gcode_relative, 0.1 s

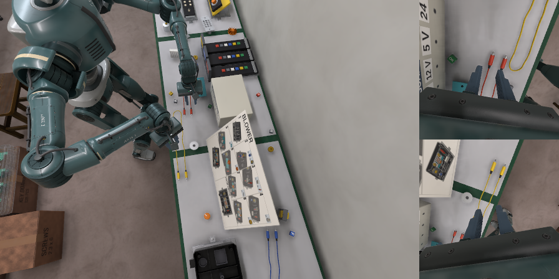R 417 -330 178, 10 -9 -99, -68 -73 0, 28. L 461 -75 84, 3 -13 -99, -98 -21 0, 29. Base. Camera 558 -592 948, 1 35 -94, 100 7 3

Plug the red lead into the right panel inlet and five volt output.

T2 G91 G1 X0.8 Y-1.4 Z-3.3 A-0.2 B-0.2 C-0.4 S28.6
